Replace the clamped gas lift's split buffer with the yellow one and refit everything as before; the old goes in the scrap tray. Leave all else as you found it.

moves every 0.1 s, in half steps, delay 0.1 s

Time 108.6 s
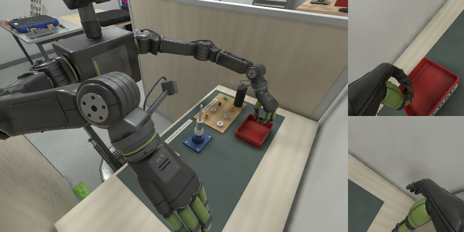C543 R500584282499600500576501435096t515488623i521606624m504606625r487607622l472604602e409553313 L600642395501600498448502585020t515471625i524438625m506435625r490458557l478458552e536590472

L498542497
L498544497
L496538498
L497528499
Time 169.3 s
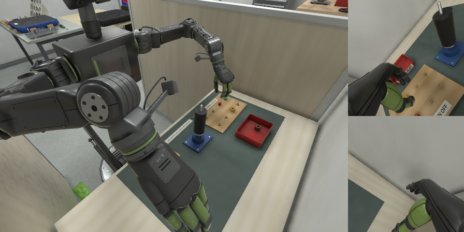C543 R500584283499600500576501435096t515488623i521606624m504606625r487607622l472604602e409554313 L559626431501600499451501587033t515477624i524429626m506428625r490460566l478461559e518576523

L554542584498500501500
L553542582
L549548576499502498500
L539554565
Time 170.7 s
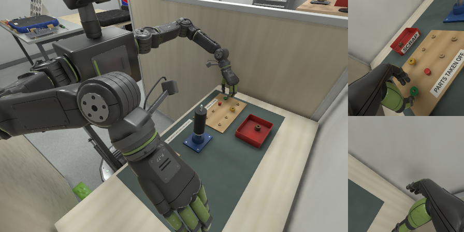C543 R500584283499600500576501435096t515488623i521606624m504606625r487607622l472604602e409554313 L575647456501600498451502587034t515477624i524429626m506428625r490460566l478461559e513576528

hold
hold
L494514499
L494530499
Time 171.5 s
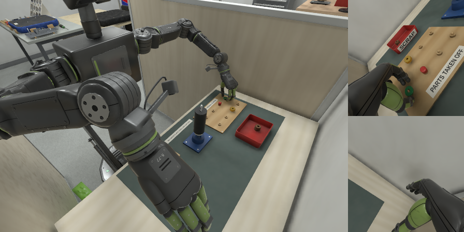C543 R500584283499600500576501435096t515488623i521606624m504606625r487607622l472604602e409554313 L574654456501600498452502587029t515475624i524431626m506431626r490460566l478461559e514577527

Lt500496500i500506500m500506500r500500501
Lt500497500i500505500m500505500
Lt500498500m500505500r500500501
Lt500500499m500501500
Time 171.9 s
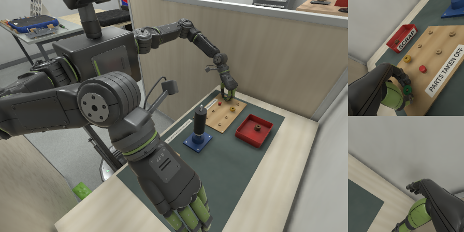C543 R500584283499600500576501435096t515488623i521606624m504606625r487607622l472604602e409554313 L574654455501600498452502587021t515471624i524436625m506435626r490460566l478461559e514577527

Lt500495499i499502499m500503499r500500498
L497484499t501491498i499504499m500504498r500500497l501500497
L497468499
L495450496t500492498i500503499m500505498r500500497
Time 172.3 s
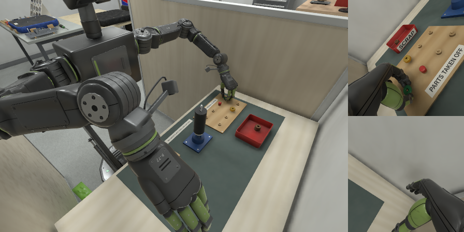C543 R500584283499600500576501435096t515488623i521606624m504606625r487607622l472604602e409554313 L575652455501600498452502587018t516470624i523438625m506435625r490460564l479461558e514577527

L490438488i500503499m500506498r500500497l501500498
L475434464t499495499i500502500m500504499l500500498
L460438442r500500497l500500498
L453440430r500500497l500500498
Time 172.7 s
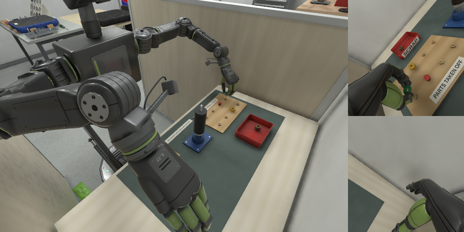C543 R500584283499600500576501435096t515488623i521606624m504606625r487607622l472604602e409554313 L571640450501600498451502587018t516470624i524439625m507435625r490460561l479460555e513576528

L451440427500498500500t500494498i500502499m499505498l500499498
L450440425t500493498r500499498
L451440427t500492498l500499498
Re500502500 L449440428i499502499m500506498r500499498e531494463
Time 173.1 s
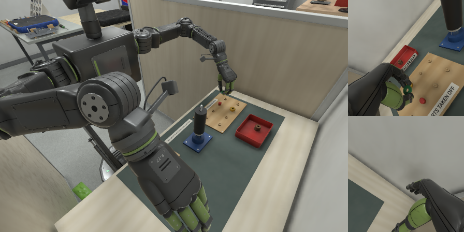C543 R500584283499600500576501435096t515488623i521606624m504606625r487607622l472604602e409554313 L561628435502600498451502587017t515470624i524439625m506436625r490460558l479460553e517576524

L449440428t500492498i499503499l500499499e535490458
L451438427498498501500r499499499l500499499e537488450
L449440428t500493499i500502500m500505499r499499499
L449440428t500495499i500501500m500504499r499498499
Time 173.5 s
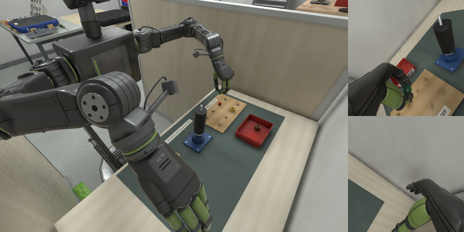C543 R500584283499600500576501435096t515488623i521606624m504606625r487607622l472604602e409554313 L551615419501600498450503586017t515470624i523439625m506436625r490459557l478458551e525574514

L449442428r500499500l500500501
L451440427
L451440427500498500500r500500501e532468417
L450446425
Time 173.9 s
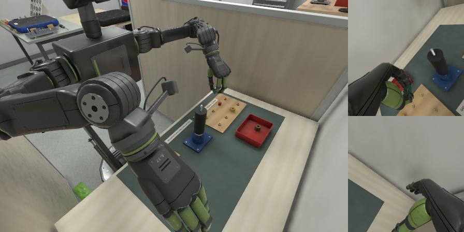C543 R500584282499600500576501435096t515488623i521606624m504606625r487607622l472604602e409554313 L541603403501600498449503586017t515470624i524439625m506436626r490458557l478458552e533569498

L447454425
L446470423
L448484426500500500500
L459496443
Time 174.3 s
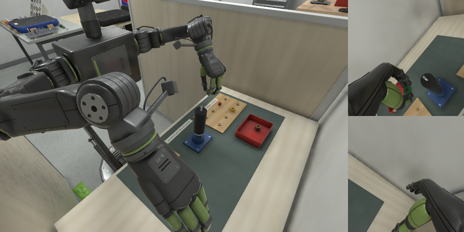C543 R500584282499600500576501435096t515488623i521606624m504606625r487607622l472604602e409554313 L532595389501600498449502586017t515470624i524439625m506436626r490458557l478458552e536564483

L472502461500500500500
L485502481
hold
hold
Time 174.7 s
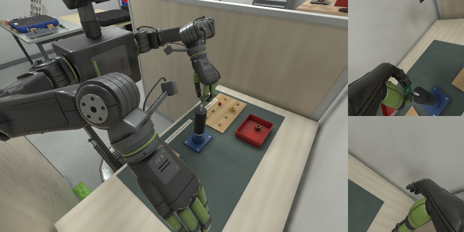C543 R500584282499600500576501435096t515488623i521606624m504606625r487607622l472604602e409554313 L525595379501600498449502586017t515470624i524439625m506436626r490458557l478458552e537563472

hold
hold
hold
L499500503
L500500504e499494506
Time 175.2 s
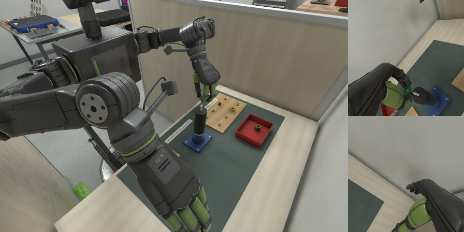C543 R500584282499600500576501435096t515488623i521606624m504606625r487607622l472604602e409554313 L526595379501600498449502586017t515470624i524439625m506436626r490458557l478458552e537563472

hold
hold
hold
hold
L497512502
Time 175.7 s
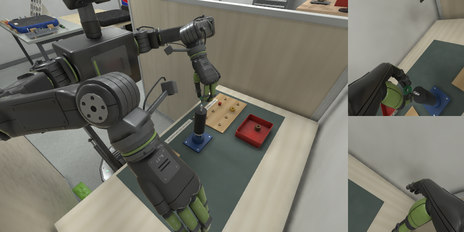C543 R500584282499600500576501435096t515488623i521606624m504606625r487607622l472604602e409554313 L526595379501600498449502586017t515470624i524439625m506436626r490458557l478458552e537562473

L496526500
L496530500
L496526500
L497522502
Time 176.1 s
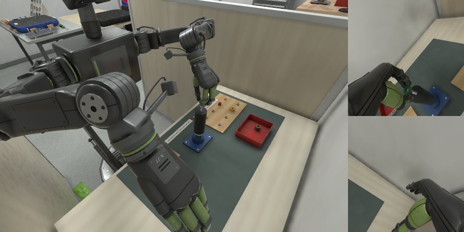C543 R500584282499600500576501435096t515488623i521606624m504606625r487607622l472604602e409554313 L525600379501600498449502586017t515470624i524439625m506436626r490458557l478458552e537565473

L497516502t499495499
L498508501
hold
hold
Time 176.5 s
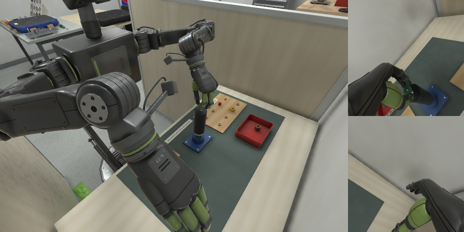C543 R500584282499600500576501435096t515488623i521606624m504606625r487607622l472604602e409554313 L525604379501600498449502586018t515470624i524439625m506436626r490458557l478458552e537566473

hold
L498510501
L498520501
L499522503
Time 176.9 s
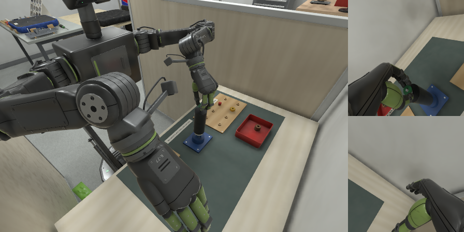C543 R500584282499600500576501435096t515488623i521606624m504606625r487607622l472604602e409554313 L525606379501600498449502586018t515470624i523439625m506436626r490458557l478458552e537567473

L499514503
L498508501
hold
hold
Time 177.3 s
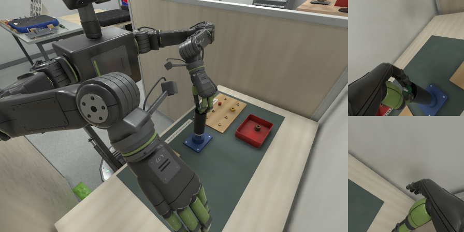C543 R500584282499600500576501435096t515488623i521606624m504606625r487607622l472604602e409554313 L525609379501600498449502586018t515470624i523439625m506436626r490458557l478458552e538569473

hold
L499496503t500497499i500501500m500502499
Lt499500500i500501500m500501500
L499494503t500502500i500498500m500498500
L499490503t500504500i500495500m500496500
L502472503t500506500i500492500m500494500r500500502l500500501
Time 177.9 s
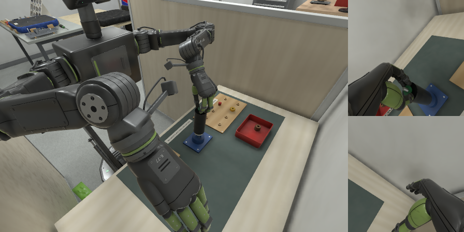C543 R500584282499600500576501435096t515488623i521606624m504606625r487607622l472604602e409554313 L525608379501600498449502586020t515472624i524438625m506434626r490458557l478458552e538568474

L509460511t500502500i500496500m500498500l501502503
L535480532t500506500i500492500m500494499r500503504l500501502
L560514556r500502504l501503504e494514573
L571540571r500501503e489522586
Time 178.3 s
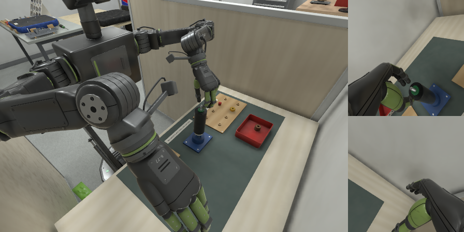C543 R500584282499600500576501435096t515488623i521606624m504606625r487607622l472604602e409554313 L529603382501600498449502586030t515476624i524432625m506430626r490458560l478460554e537567477

L571548571501500502500m500499500r500500502l501501503
L570552569r500500502
L571550566r500500502l500500502
L571552566r500500502
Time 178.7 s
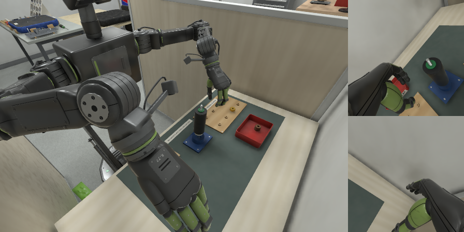C543 R500584283499600500576501435096t515488623i521606624m504606625r487607622l472604602e409554313 L546614399500600499449501586038t515480624i524427625m506426625r490460564l479461558e533574498

L571550566r500500502
L572550568502500499500l500499501
L572550568
L571550566e485502529
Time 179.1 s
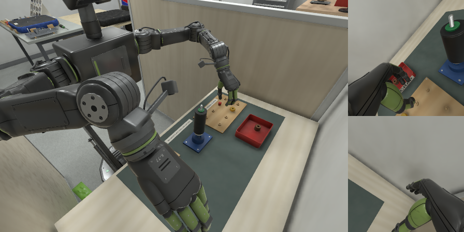C543 R500584283499600500576501435096t515488623i521606624m504606625r487607622l472604602e409554313 L562626413500600500449500586038t515480624i524427625m506426625r490460566l478461559e528577508

L568552566
L562554560502498499500
L552562552
L532556532
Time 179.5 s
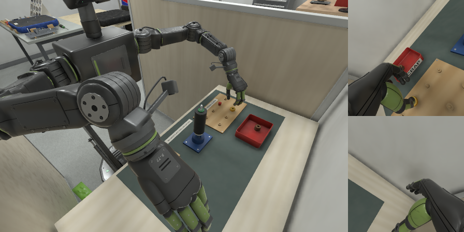C543 R500584283499600500576501435096t515488623i521606624m504606625r487607622l472604602e409554313 L576638427500600500448500586038t515480624i524427625m506426625r490460566l478461559e526579512

L513544513
L502524503
hold
hold
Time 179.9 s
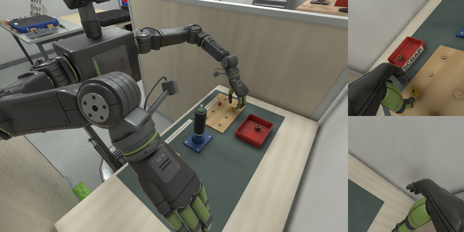C543 R500584283499600500576501435096t515488623i521606624m504606625r487607622l472604602e409554313 L579647430500600500448500586038t515480624i524427625m506426625r490460566l478461559e526581511

hold
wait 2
L496494498
hold
L496496498
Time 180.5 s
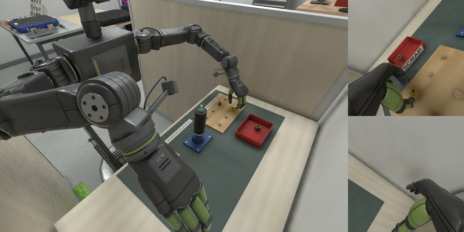C543 R500584283499600500576501435096t515488623i521606624m504606625r487607622l472604602e409554313 L579646430500600500448500586038t515480624i524427625m506426625r490460566l478461559e526580511

hold
hold
L494516499
L493532497
L494532499
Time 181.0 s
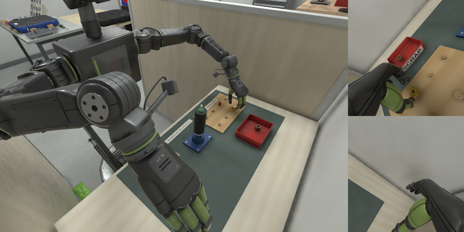C543 R500584283499600500576501435096t515488623i521606624m504606625r487607622l472604602e409554313 L579649429500600500448500586038t515480624i524427625m506426625r490460566l478461559e527581511

L497522499t500494500i500505500m500505500
L498510501t500488500i500511500m500511500
L498504501i500511500m500511500
Lt501497500i500501500m500501500
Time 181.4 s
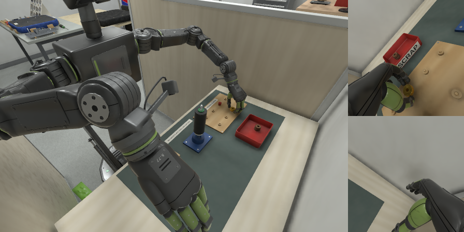C543 R500584283499600500576501435096t515488623i521606624m504606625r487607622l472604602e409554313 L579653429500600501448500586025t515473624i524434625m506433625r490460566l478461559e527582510

L497498499t501495498i500498499m500500498r500500497l501500498
Lt501491497i499500499m500502498
Lr500500497l501499497
L497494499t500491498i499504500m500505499r500500497
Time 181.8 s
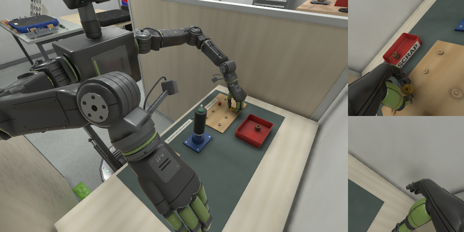C543 R500584283499600500576501435096t515488623i521606624m504606625r487607622l472604602e409554313 L579653429500600501448500586023t515472624i524434625m506433624r490460564l479461558e527583510

L497482499m500506499r500500497l501500498
L498468497i500504499r500500497l500500498
L495450496t500491498i500505499r500500497l500500498
L488438493t500490498m500506498l500500498
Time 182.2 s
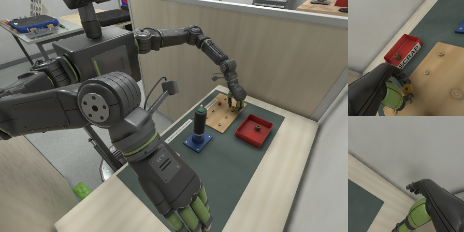C543 R500584283499600500576501435096t515488623i521606624m504606625r487607622l472604602e409554313 L578649429500600500448500586022t515471624i523435625m506434625r490460560l479460555e526581511

L473432477500492500500r500499497l500499498
L456432462500482500500
L444432450500476500500l500499498
L442430447500476500500e515482476
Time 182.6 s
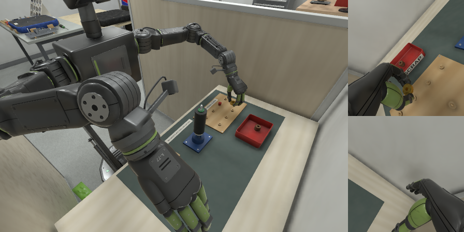C543 R500584283499600500576501435096t515488623i521606624m504606625r487607622l472604602e409554313 L572636423500600500441500581021t515471624i524435625m506434625r490459557l478459553e527578511

L441428445500476500500r500499499
L440430448500478500500
L440430448501478502500
L442430447499476503500r499499499
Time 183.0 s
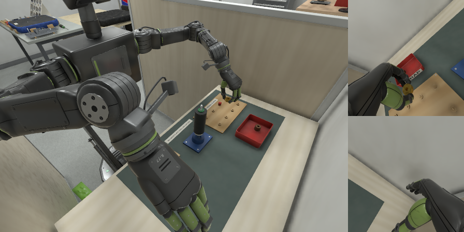C543 R500584282499600500576501435096t515488623i521606624m504606625r487607622l472604602e409554313 L560621412501600500428500569021t515471624i524435625m506434625r490458557l478459552e531575503

L439430446500476500500
L439430446500476500500
L439430446500478500500e519460419
L440432448501478502500e513452413
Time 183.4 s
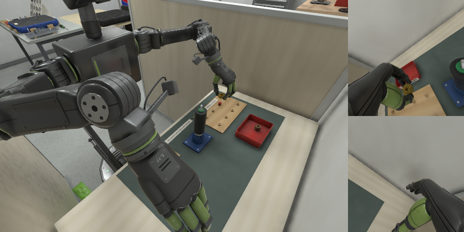C543 R500584282499600500576501435096t515488623i521606624m504606625r487607622l472604602e409554313 L548606400500600500417500556021t515471624i524435625m506434625r490458556l478459551e536568487

L441440450501476502500
L442450447500478500500
L438468445500486500500
L435484444
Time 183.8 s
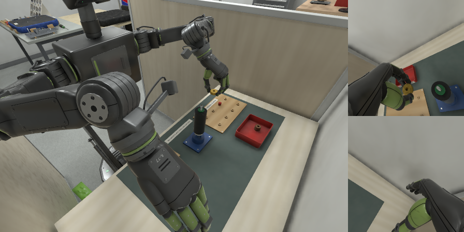C543 R500584282499600500576501435096t515488623i521606624m504606625r487607622l472604602e409554313 L535595388500600500409500542021t515471624i524435625m506434625r490458556l478459551e537560468

L446496454
L463500469
L481502486
hold
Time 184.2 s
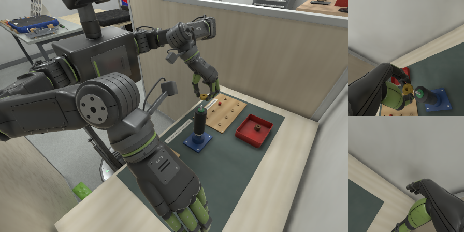C543 R500584282499600500576501435096t515488623i521606624m504606625r487607622l472604602e409554313 L526594379500600500409500541021t515471624i524435625m506434625r490458556l478459551e535559457

hold
hold
hold
hold
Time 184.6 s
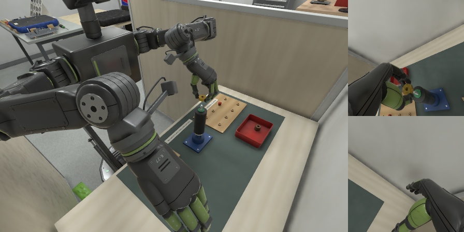C543 R500584282499600500576501435096t515488623i521606624m504606625r487607622l472604602e409554313 L526594379500600500409500541021t515471624i524435625m506434625r490458556l478459551e535559457

L499498503
L500498504
hold
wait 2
L499512503
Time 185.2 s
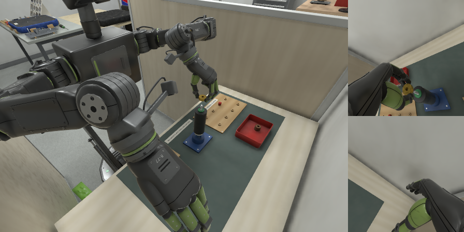C543 R500584282499600500576501435096t515488623i521606624m504606625r487607622l472604602e409554313 L526595379500600500409500541021t515471624i524435625m506434625r490458556l478459551e535559458

L499526503e502508503
L498530504
L498526504
L497522502
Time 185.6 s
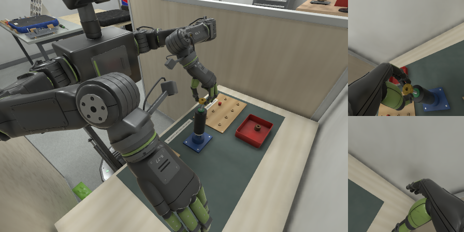C543 R500584282499600500576501435096t515488623i521606624m504606625r487607622l472604602e409554313 L526600380500600500409500541021t515471624i524435625m506434625r490458556l478459551e536561458

L498516501
L498508501
hold
hold
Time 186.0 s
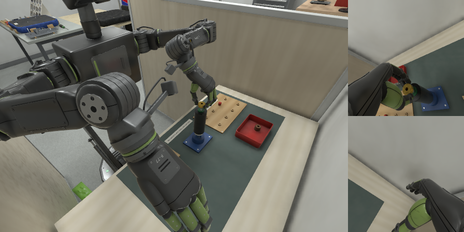C543 R500584282499600500576501435096t515488623i521606624m504606625r487607622l472604602e409554313 L526603379500600500409500541021t515471624i524435625m506434625r490458556l478459551e536563458

hold
L499504503
L499514503
L499518503
L499514503500508500500
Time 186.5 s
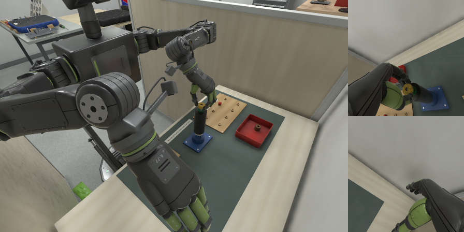C543 R500584282499600500576501435096t515488623i521606624m504606625r487607622l472604602e409554313 L526605380500600500409500541021t515471624i524435625m506434625r490458556l478459551e536564458

L498508501500544500500
L499502503500584500500
L498500504498602501500e506520584
L499500503498604501500
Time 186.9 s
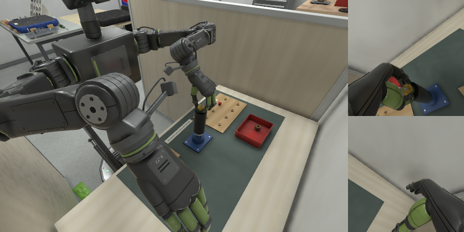C543 R500584282499600500576501435096t515488623i521606624m504606625r487607622l472604602e409554313 L526607380500600501432499574021t515471624i524435625m506434625r490458556l478459551e538568470

L499500503498602501500
L498500501497598499500
L500498500497572499500
L500498500498534501500
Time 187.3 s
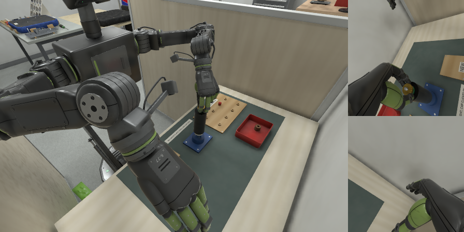C543 R500584282499600500576501435096t515488623i521606624m504606625r487607622l472604602e409554313 L526607380500600501497499600021t516471624i524436625m506434625r490458556l478459551e538572477

hold
hold
Lt498491497m500504499r500499500
Lt499496499i500502499m500502499
L497498499500494500500t500501500i500499500m500499500r500501500
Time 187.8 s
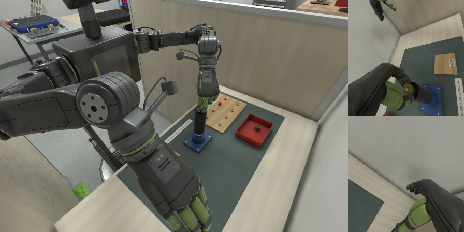C543 R500584282499600500576501435096t515488623i521606624m504606625r487607622l472604602e409554313 L526607380500600500505500600021t516472624i524436625m506434625r490457556l478459551e538572477

L498498501500468500500t500502500i500497500m500498500r500501500
L498498501500438500500t500504500i500495500m500495500
L498498501500422500500t500511500i500488500m500488500r500501502l500501501e500478486
L499496498500426500500t500511500i500488500m500488500r500501504l501503503
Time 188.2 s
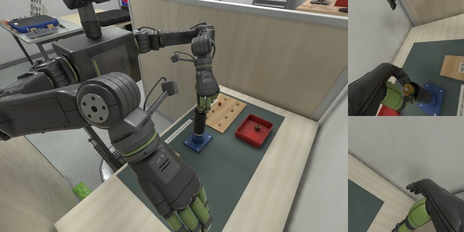C543 R500584282499600500576501435096t515488623i521606624m504606625r487607622l472604602e409554313 L526607380500600500468500595032t516477624i524430625m506429625r490458557l478459552e538570476

L507496486500452500500i500491500m500493500l501502505
L517498475t499503500i500497500r500501506
L522500483
L523498495r500500504l500500502
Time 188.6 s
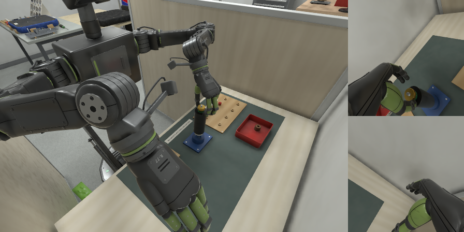C543 R500584282499600500576501435096t515488623i521606624m504606625r487607622l472604602e409554313 L529607376499600501448499586054t516491625i524422625m506421625r490460563l479461556e538568470

L526498495499500498500r500500502l500500502
L521498489t499491499r500500502
L514498481t499489499l501500502
L505498475t501487499
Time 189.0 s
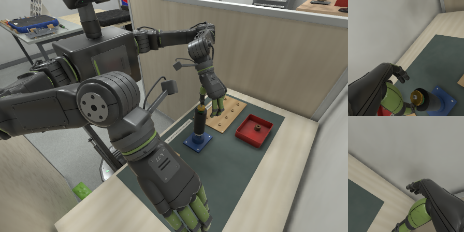C543 R500584283499600500576501435096t515488623i521606624m504606625r487607622l472604602e409554313 L533607375500600501448500585054t511490624i524422625m506421625r490460565l479461559e538569469

L493498474t504488499
L482496476t507490500
L471496485t509494500e498494478
L468498494t509500501e497490485
